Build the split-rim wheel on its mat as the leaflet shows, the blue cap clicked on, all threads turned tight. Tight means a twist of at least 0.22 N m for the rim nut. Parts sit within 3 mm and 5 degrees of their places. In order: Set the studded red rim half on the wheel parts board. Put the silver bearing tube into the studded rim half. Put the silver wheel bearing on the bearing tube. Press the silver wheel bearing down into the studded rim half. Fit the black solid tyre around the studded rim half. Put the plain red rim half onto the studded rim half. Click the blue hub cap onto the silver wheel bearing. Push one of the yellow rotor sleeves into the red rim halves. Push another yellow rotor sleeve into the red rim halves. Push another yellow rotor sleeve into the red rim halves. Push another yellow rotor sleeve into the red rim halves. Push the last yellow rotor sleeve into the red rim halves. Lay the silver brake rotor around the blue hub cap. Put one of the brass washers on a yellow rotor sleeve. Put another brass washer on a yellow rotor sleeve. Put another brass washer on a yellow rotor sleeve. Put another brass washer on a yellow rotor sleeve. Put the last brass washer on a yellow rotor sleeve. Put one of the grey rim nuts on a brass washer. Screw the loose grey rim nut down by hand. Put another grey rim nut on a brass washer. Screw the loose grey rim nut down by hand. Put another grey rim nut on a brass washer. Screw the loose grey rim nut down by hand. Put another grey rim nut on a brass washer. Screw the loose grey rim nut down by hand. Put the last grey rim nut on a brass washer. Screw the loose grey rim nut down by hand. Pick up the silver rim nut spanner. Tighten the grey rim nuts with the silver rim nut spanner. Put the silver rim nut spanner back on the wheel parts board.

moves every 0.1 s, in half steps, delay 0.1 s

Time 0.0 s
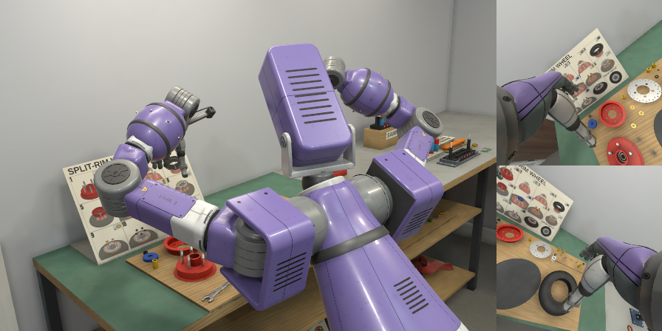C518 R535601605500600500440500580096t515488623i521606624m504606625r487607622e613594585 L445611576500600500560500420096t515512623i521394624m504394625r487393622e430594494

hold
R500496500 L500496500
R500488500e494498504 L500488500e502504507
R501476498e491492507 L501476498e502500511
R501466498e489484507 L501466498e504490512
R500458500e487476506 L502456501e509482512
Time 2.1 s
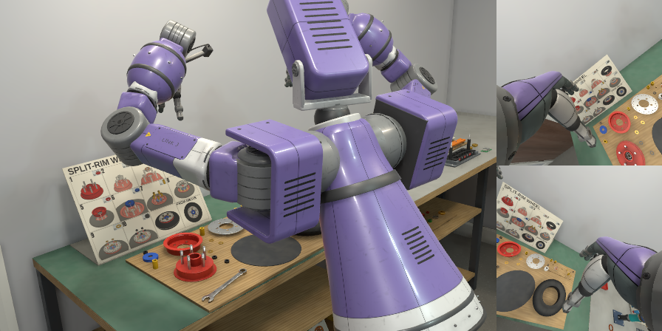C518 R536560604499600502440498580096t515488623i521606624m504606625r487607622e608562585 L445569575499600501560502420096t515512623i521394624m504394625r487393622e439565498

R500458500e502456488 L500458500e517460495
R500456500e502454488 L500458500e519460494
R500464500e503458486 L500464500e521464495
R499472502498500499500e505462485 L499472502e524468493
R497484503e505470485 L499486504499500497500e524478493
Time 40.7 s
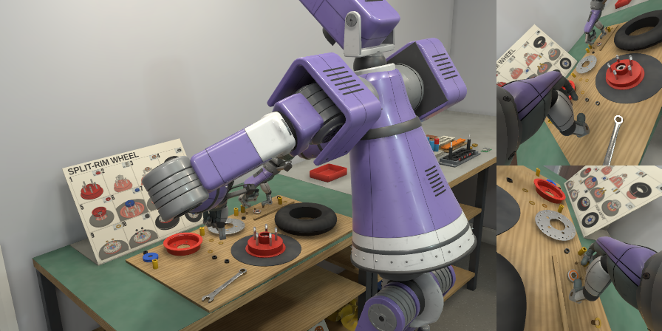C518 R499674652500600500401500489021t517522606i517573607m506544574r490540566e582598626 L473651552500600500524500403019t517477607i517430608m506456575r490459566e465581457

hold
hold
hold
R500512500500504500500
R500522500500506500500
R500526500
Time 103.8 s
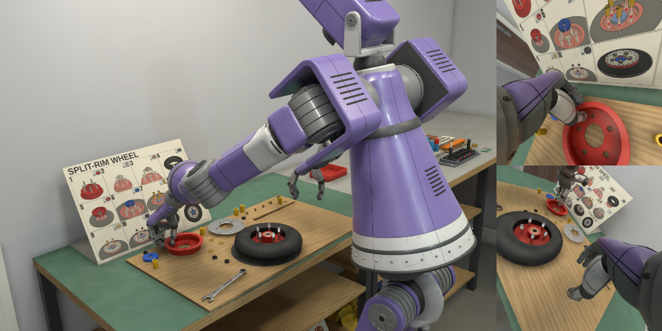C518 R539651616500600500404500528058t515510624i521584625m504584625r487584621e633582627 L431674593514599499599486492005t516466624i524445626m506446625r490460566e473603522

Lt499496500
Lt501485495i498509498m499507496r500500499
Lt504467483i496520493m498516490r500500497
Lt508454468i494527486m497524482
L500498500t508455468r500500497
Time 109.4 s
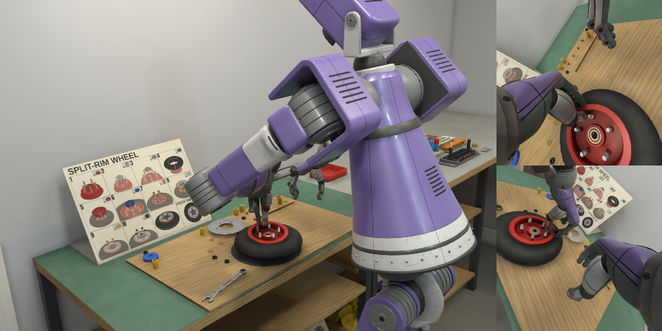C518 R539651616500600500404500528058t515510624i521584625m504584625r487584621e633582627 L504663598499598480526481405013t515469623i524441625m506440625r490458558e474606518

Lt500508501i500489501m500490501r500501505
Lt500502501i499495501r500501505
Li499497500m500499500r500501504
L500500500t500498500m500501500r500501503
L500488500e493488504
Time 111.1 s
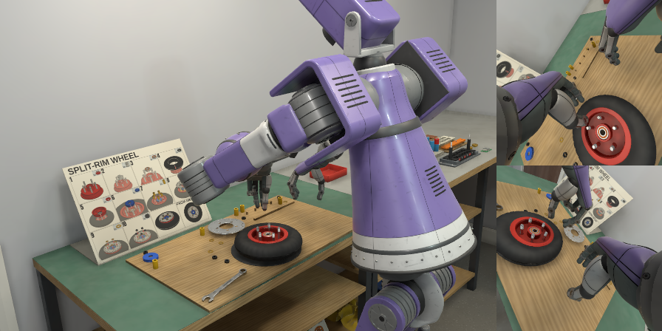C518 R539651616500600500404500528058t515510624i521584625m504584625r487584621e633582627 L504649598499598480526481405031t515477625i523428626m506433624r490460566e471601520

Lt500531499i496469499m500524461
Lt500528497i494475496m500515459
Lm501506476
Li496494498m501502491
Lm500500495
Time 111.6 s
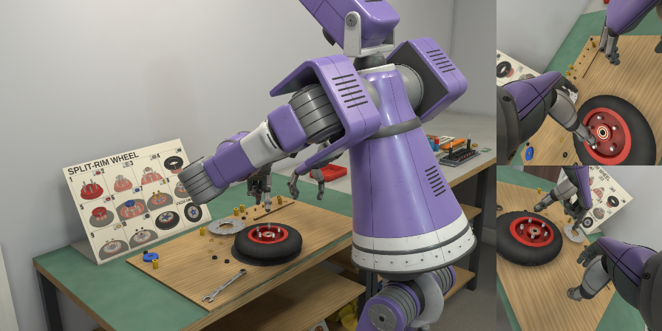C518 R539651616500600500404500528058t515510624i521584625m504584625r487584621e633582627 L504649598499598480526481405071t515512623i516395624m506457579r490460566e471601520

Li499500500
Lm500499497
L493494498500498500500t500495502i500505502
L479486495501494499500t500489502i500510502
L454490488503486500500t500489501i500515500
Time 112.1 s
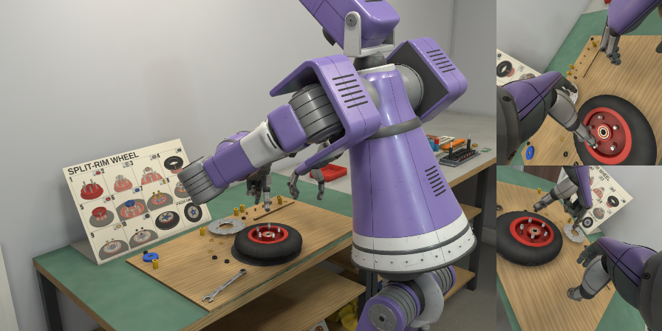C518 R539651616500600500404500528058t515510624i521584625m504584625r487584621e633582627 L502648597500598481528481406064t515507624i515399625m506456574r490460566e470600519

L427512480506478500500t500489500i500513497
R500500500 L408530474507472502500t500491496i500510491
L399536471507468502500t500490489e483498440
L394536470507466502500t500492489i500504492
L396536473507468502500t500498495i500504493
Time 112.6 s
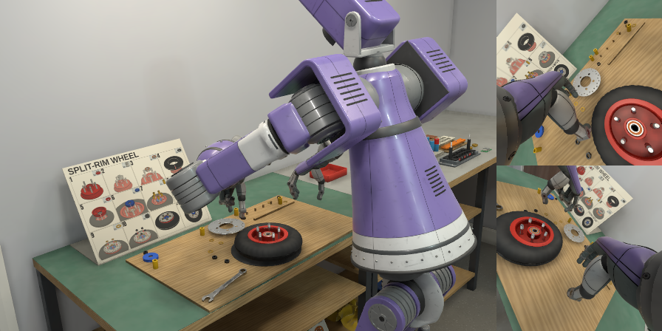C518 R539651616500600500404500528058t515510624i521584625m504584625r487584621e633582627 L479654591503599487551487415038t515490616i515416616m506456574r490460566e465600505

L398538472507468502500t500498496i500502498
L396536470506468503500t500493497i500505499m500500499
L396534470507468505500t500498496i500500499m500500499
L395536472507468505500t500497501i500503499e498500477
L395536472507468505500t501494500i501507497m500500497r500500498e498500486
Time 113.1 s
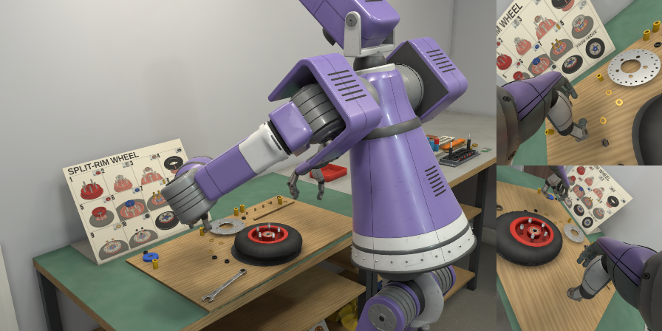C518 R540651616500600500404500528058t515510624i521584625m504584625r487584621e633582627 L451664584504600493574493433032t515486612i516420612m506456574r490460566e465600495

L395536472507468505500t500501498i500499499m500500501r500500501e502502493
L401536472505468506500r500500501e504506499
L405534474505470506500m500500502
L422530477504476504500
L438520483504480504500t500501500
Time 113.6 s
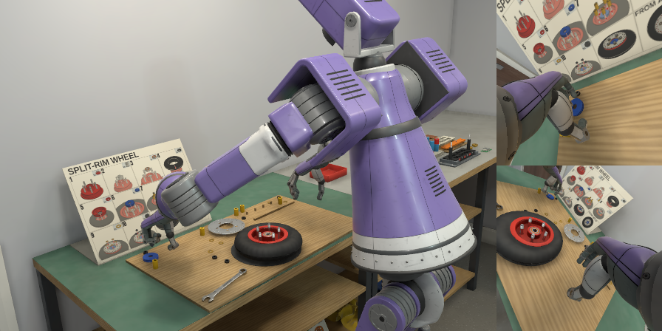C518 R539651616500600500404500528058t515510624i521584625m504584625r487584621e633582627 L426673577502600499589498455033t515487610i516420611m506456574r490460566e466602496

L464512490501488504500
L486506497
hold
hold
hold
L500510500
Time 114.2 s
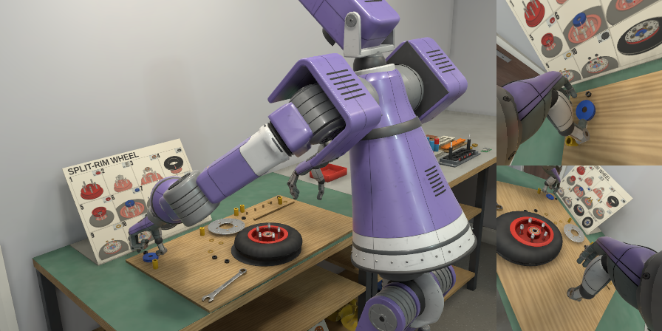C518 R540651616500600500404500528058t515510624i521584625m504584625r487584621e633582627 L421674576500600500592500460034t515487610i516420611m506456574r490460566e466602497

L500522500
L503526500
L501520501
L500512500
hold
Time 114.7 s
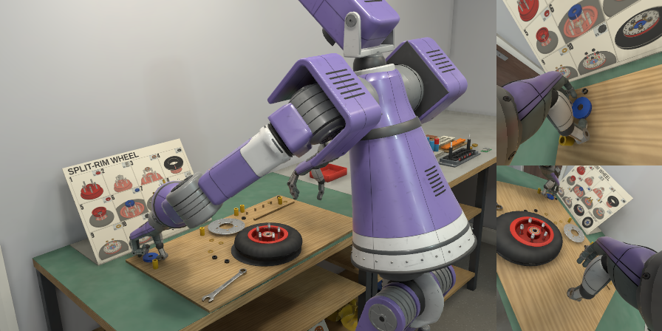C518 R540651616500600500404500528058t515510624i521584625m504584625r487584621e633582627 L421679576500600500592500460034t515487610i516420611m506456574r490460566e468604499

hold
Lt500497497i500502497
Lt501492497i501508497
Lt501493499i500501500
Lt500498500i500502499m500500499r500500499
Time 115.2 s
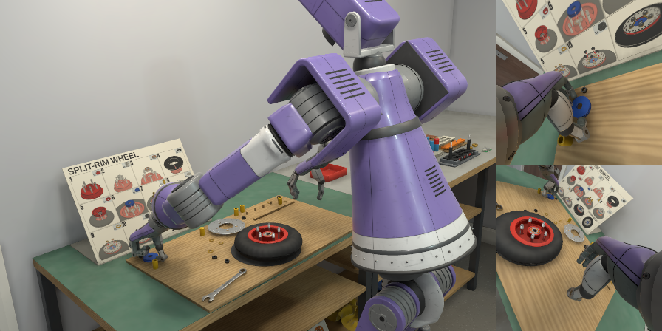C518 R539651616500600500404500528058t515510624i521584625m504584625r487584621e633582627 L421680576500600500592500460026t516481607i516424609m506456574r490460566e468605499

Lt500496498i501505497m500500497r500500497
Lt500495497i501508496
L500496500i501506498m500500497r500500497
L503482500t501494499m500500497r500500497
L507466502500502500500i501505499m500500497
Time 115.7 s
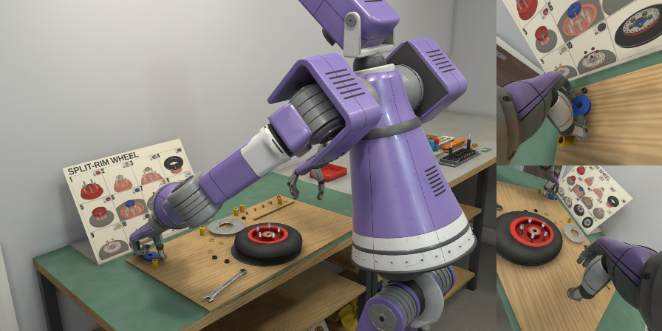C518 R539651616500600500404500528058t515510624i521584625m504584625r487584621e633582627 L421678576500600500592500460024t516480606i517426607m506456570r490460562e467604498

L532464503500510500500m500500497r500500497
L563468507501522499500m500500497r500500497e490486466
L587474509500530500500e493488463
L600476511500534500500t500493498i500507499m500500497r500499498e496492469
L607482510499536499500
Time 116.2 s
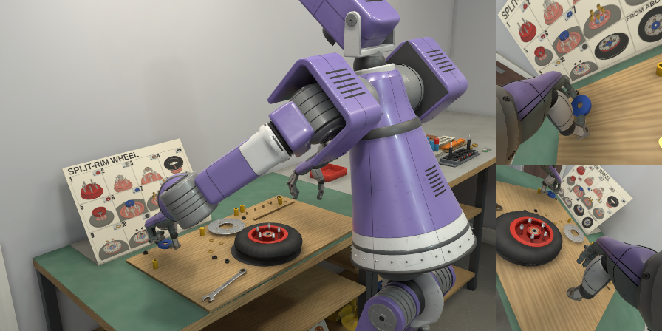C518 R539651616500600500404500528058t515510624i521584625m504584625r487584621e633582627 L438670578499600500582501443023t516480607i517426607m506456566r490460558e465601490

L606480511499536499500m500500497r500499498
L609482511499536499500
L606482511500536497500
L603482511501536499500m500499499r500498499
L604480513500536500500e500500506
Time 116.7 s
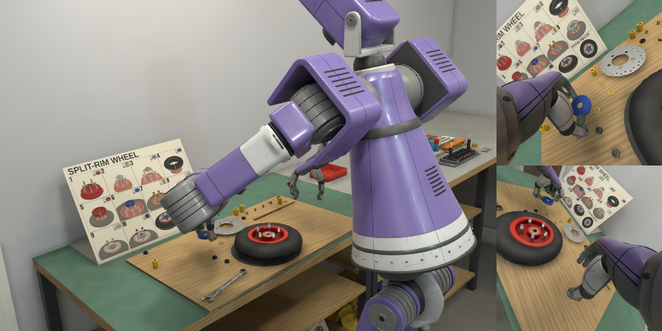C518 R539651616500600500404500528058t515510624i521584625m504584625r487584621e633582627 L466665580499600500559501419023t516480606i516426607m506456563r490458556e466602487

L606482511499536499500e499502514
L607480513499536499500e502504520
L606482511499536499500e505508523
L604480513501536499500e506510527
L596486509501532499500e507512529
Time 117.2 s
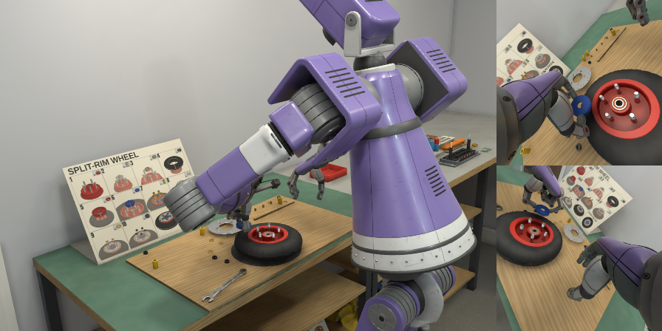C518 R539651616500600500404500528058t515510624i521584625m504584625r487584621e633582627 L494660583500600500529500404024t516480606i516426608m506455562r490457555e467604492

L579492509500526500500
L551508508499518499500
L525524504
L506518500
L501508499
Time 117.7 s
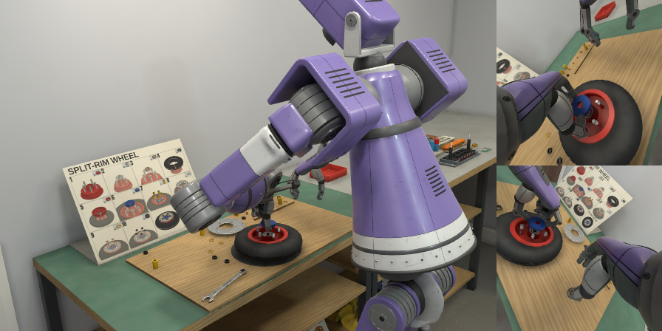C518 R539651616500600500404500528058t515510624i521584625m504584625r487584621e633582627 L506662585500600500516500401024t516480606i516426608m506455562r490457555e469607497

hold
L500500500
L500502500
L499512499
L497522497
L496524498
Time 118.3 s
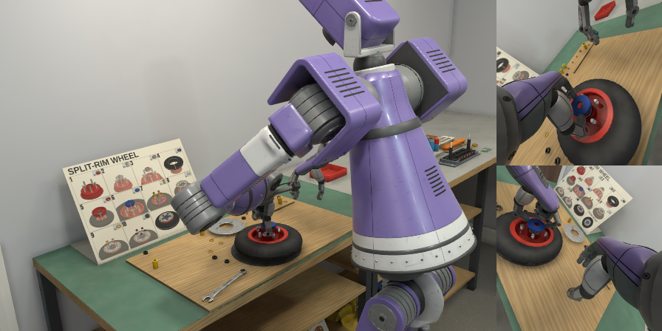C518 R539651616500600500404500528058t515510624i521584625m504584625r487584621e633582627 L506664585500600500516500401024t516480606i516426608m506455562r490457555e470608496

L496522498501502501500
L499518499
L500514497500500500500
hold
L501502501
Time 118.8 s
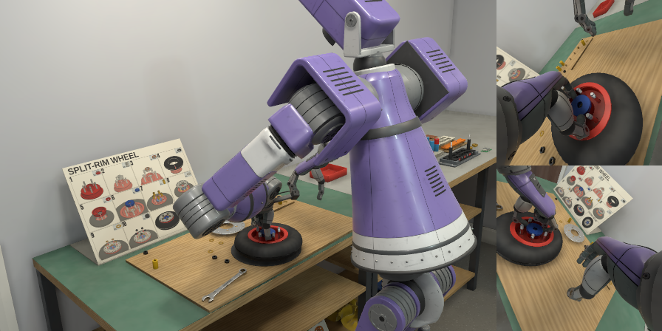C518 R539651616500600500404500528058t515510624i521584625m504584625r487584621e633582627 L505668584500600500516500401024t516479606i516426608m506455562r490457555e471609495

hold
L500500500
Lt501495499i501505499
Lt500498500i500502500
Lt500501500i500499500
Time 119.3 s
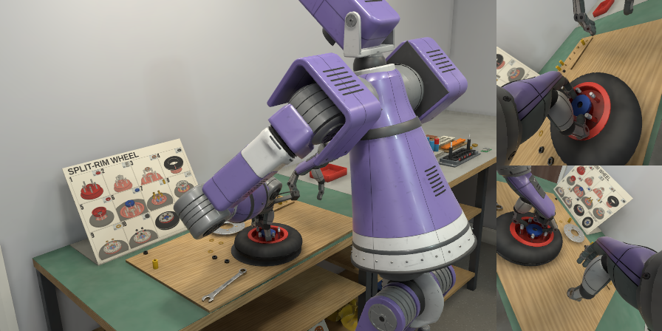C518 R539651616500600500404500528058t515510624i521584625m504584625r487584621e633582627 L506668584500600500516500401024t516480607i516426608m506455562r490457555e471609495

Lt500502500i500499500
Lt499502500i500498500
Lt498502500i500498500
Lt499504501i499496501
Lm500501503r500501502
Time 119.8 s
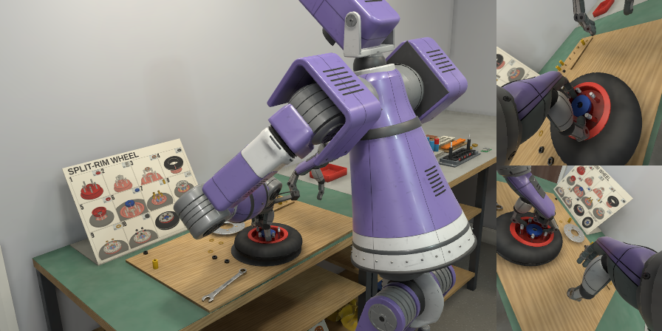C518 R539651616500600500404500528058t515510624i521584625m504584625r487584621e633582627 L506668584500600500516500401029t515483607i516422608m506455562r490457555e471609495

Lm500501507r500501505
Lm500501509r500501505
Lr500501505
L500492500m500500505r500501505
L500486500r500501504
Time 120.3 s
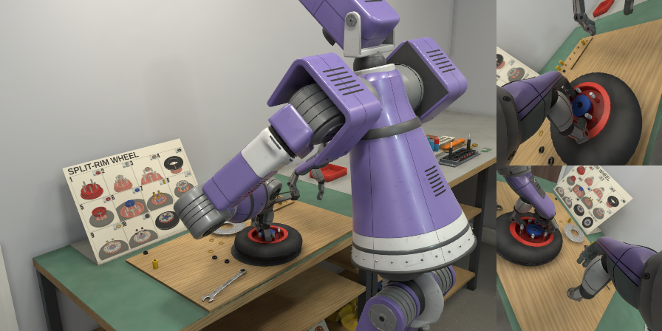C518 R539651616500600500404500528058t515510624i521584625m504584625r487584621e633582627 L506668584500600500516500401032t515485608i515420609m506457572r490459562e471609495

L500482500r500501503
L500486500m500500501r500501502
L500490500
L500496500
hold
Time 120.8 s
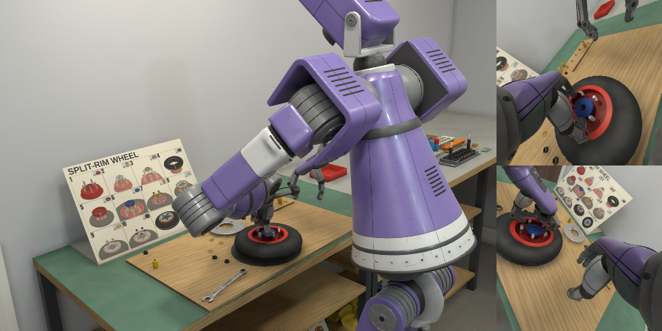C518 R539651616500600500404500528058t515510624i521584625m504584625r487584621e633582627 L505665584500600500516500401032t515485608i515420609m506457574r490460566e470608495

hold
Lt501494499i501506499
Lt502489499i502511499
Lt502489499i502511499
Lt501490499i501510499
Li501511500
Li500505500
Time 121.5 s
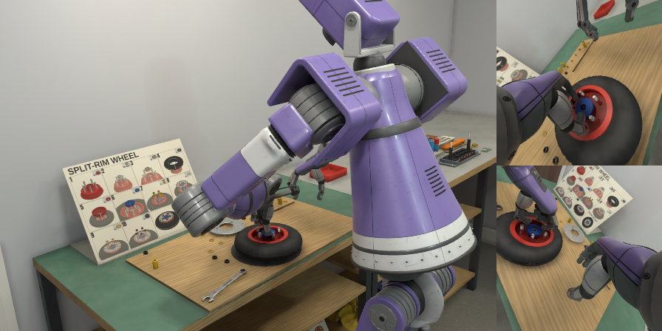C518 R539651616500600500404500528058t515510624i521584625m504584625r487584621e633582627 L505665584500600500516500401012t517473606i517434608m506457574r490460566e470608495

Lt501496500i501505500
Lt500499500i500502499
Lt500499498i501508497m500500498r500500498
Lt500499500i500501500m500499500r499500500
Lt500499500i500501500m500500501r500500501
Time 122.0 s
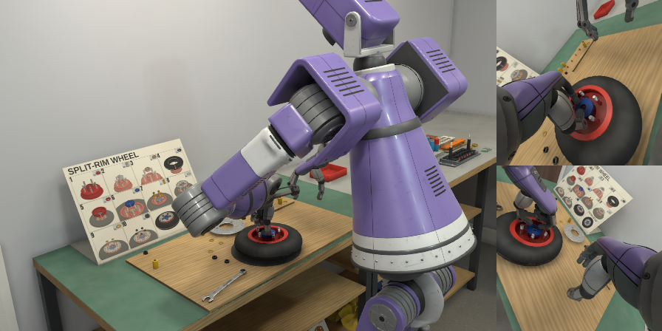C518 R539651616500600500404500528058t515510624i521584625m504584625r487584621e633582627 L506665584500600500516500401004t517469605i519442607m506457573r490460565e470608495

Lt501493498i501505498m500500499r500500499
L500500500500500497500t500498500i500499500m500500501r500500501
L500500500500500494500t500499501
L500500500500500492500i499496502r500500501
L501500501502500490500
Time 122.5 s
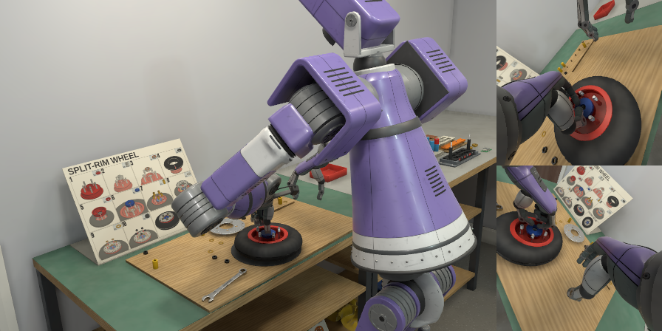C518 R539651616500600500404500528058t515510624i521584625m504584625r487584621e633582627 L506665584503600500516500401001t518465606i519441607m506456574r490460566e470608495

L501500501503500489500
L500502500503500489500
L500502500502500487500
L501502501500500489500
L501500501502500490500
